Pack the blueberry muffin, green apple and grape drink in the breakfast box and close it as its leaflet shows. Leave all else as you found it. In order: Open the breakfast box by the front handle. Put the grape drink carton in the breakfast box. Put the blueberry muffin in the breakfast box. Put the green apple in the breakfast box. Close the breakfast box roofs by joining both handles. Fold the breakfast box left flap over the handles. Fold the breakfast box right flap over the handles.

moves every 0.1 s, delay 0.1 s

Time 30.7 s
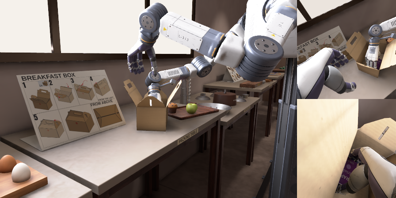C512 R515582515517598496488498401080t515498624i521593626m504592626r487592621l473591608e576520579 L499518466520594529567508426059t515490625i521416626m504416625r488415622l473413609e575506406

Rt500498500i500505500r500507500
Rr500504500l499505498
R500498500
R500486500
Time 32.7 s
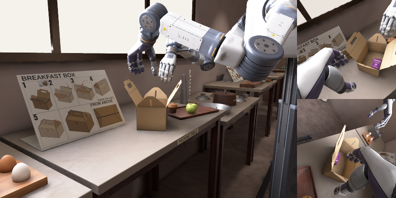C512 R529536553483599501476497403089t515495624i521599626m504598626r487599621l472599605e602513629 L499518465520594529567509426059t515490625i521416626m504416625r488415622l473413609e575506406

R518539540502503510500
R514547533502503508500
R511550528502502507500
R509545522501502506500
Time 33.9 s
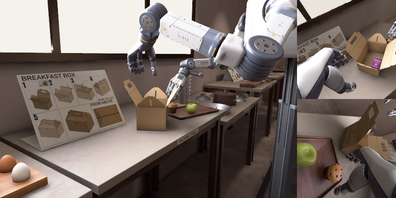C512 R538564574464593506471495404089t515495625i521599626m504598626r487599621l472599605e628513638 L499518466520594529567508426059t515490625i521416626m504416625r488415622l473413609e575506406

R503523497t500503501i500499500m500499500r500497500
R496522499t500514501i500493501m500496500
R493521501t499496498i500500499m500498500
R493517501t500504500i500497500m500497500
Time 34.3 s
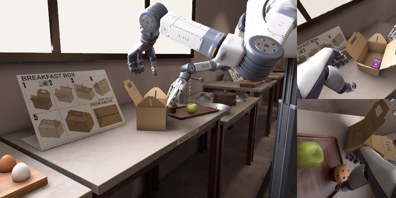C512 R538573573465593506471495404074t515506626i521594626m504596625r487596621l472596606e628516636 L499518466520594529567508426059t515490625i521416626m504416625r488415622l473413609e575506406

R494514501t500492498i500502499m501500500
R495512501t500495499m500501500
R497508501m500501500
hold
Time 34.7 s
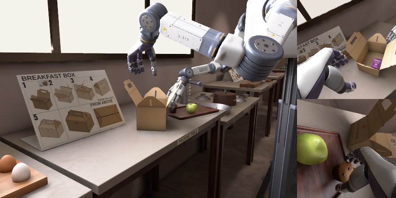C512 R536578574465593506471495404080t515500625i521594626m504595626r487596621l472596606e627518634 L499518466520594529567508426059t515490625i521416626m504416625r488415622l473413609e575506406

hold
hold
Rt500505500i500495500m500495500r500494500l500487503
hold
Ri500495500m500495500r500494500l500489502
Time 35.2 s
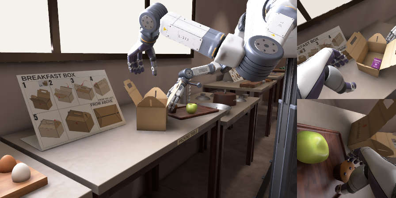C512 R536578574464593506471495404074t515503624i521591625m504591625r487591621l472586609e627518634 L499518466520594529567508426059t515490625i521416626m504416625r488415622l473413609e575506406

Rt500504500i500495500m500495500r500494500l500494500
Rt500504500i500495500m500495500r500494500l500495500
Rt500504500i500495500m500495500r500495500l500495500
Rt500504500i500495500m500495500r500495500l500494500
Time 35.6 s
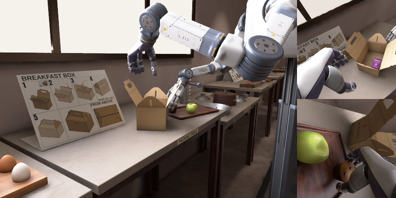C512 R536578574464593506471495404063t515507624i521585625m504586626r487584621l472579609e627518634 L499518466520594529567508426059t515490625i521416626m504416625r488415622l473413609e575506406

Rt500504500i500495500m500495500r500495500l500494500
Rt500505500i500495500m500495500r500495500l500495500
Rt500505500i500495500m500495500r500495500l500495500
Rt500505500i500495500m500495500r500495500l500495500
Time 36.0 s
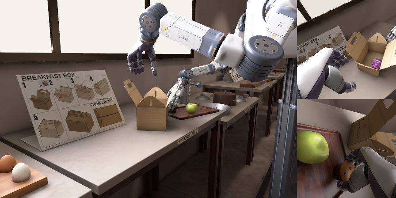C512 R536578574464593506471495404053t515512624i521579625m504580626r487578621l472572609e627518634 L499518466520594529567508426059t515490625i521416626m504416625r488415622l473413609e575506406

Rt500499500i500495500m500499500r500495500l500495500
Rt500502500i500499500l500505500
Rt500507499i500498499m500499499
Rt500512499i500498499m500497499r501500500
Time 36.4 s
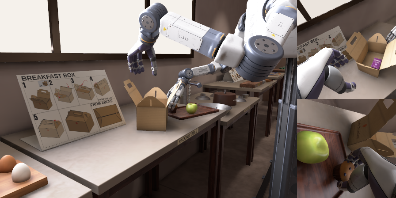C512 R536578574464593506471495404051t515512624i521577625m504579626r487575621l472573609e627518634 L499518466520594529567508426059t515490625i521416626m504416625r488415622l473413609e575506406

Rt500510499i500497499
R500493500t500509500i500495500m500496500r500499500l500499500
R500480500
R499465499m500496499
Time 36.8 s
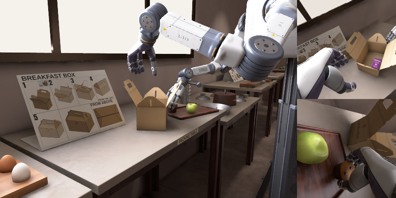C512 R536575574465593506471495404048t516514625i521577625m504579626r487575622l472574609e627517635 L499518466520594529567508426059t515490625i521416626m504416625r488415622l473413609e575506406

R498453498
R496448493500497500500
R492447487500493500500
R488449481500490500500
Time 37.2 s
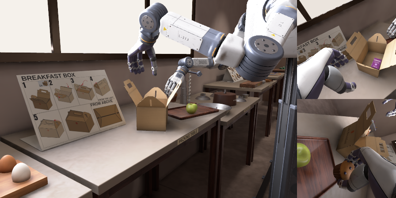C512 R534556571464593505475495403047t516515625i521576625m504578625r487575622l472573609e623512638 L499518466520594529567508426059t515490625i521416626m504416625r488415622l473413609e575506406

R485451477500488499500
R483455472499487499500t499509499i500494500m500496500r500499500l500499500
R480461468499487500500
R477469462500487500500
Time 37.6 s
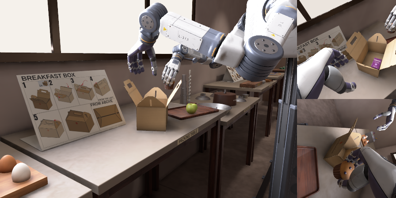C512 R528538561464593498492495400045t515516625i521575626m504577626r487574622l472573609e607511634 L499518466520594529567508426059t515490625i521416626m504416625r488415622l473413609e575506406

R473479457500487500500
R472488454500488500500
R471495453500489500500
R471498452500489500500
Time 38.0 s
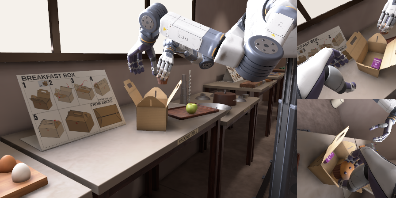C512 R517532543465593492509495400045t515516625i521575626m504577626r487574622l472573609e588511620 L499518466520594529567508426059t515490625i521416626m504416625r488415622l473413609e575506406

R471500452500490500500
R472500452499490500500
R472500453499490501500
R475499458500490501500
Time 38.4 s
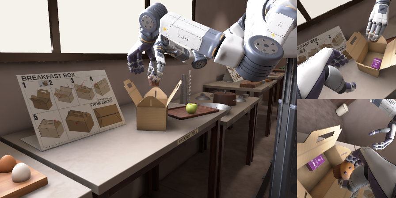C512 R505532524467594487523494403044t515517624i521574626m504577626r487574622l472573609e573508602 L499518466520594529567508426059t515490625i521416626m504416625r488415622l473413609e575506406

R479499465500492501500t501508499i499496499m500496499r500499500l500499500
R486499477500495500500
R493500489
hold
